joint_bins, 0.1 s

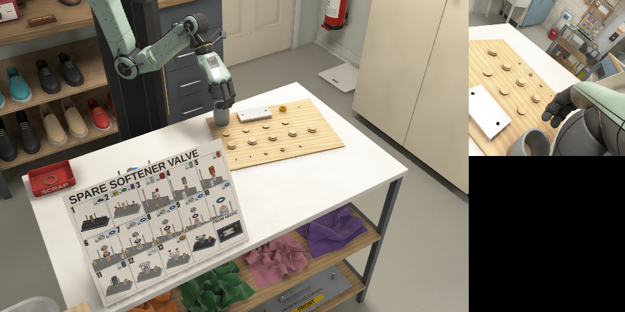R joints -82 7 124 -23 -101 29, 211 462 114, 0 0 -100, 74 67 0, 67, tips 19 13 148, 31 99 149, 8 100 150, -13 49 80. Torso joints 631. Base. Camera 1536 791 1042, -73 -16 -66, -20 98 -1

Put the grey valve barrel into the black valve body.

128 125 125 128 133 130 150 128 128 128 128 128 128 128 128 128 128 128 128 128 128 128 128
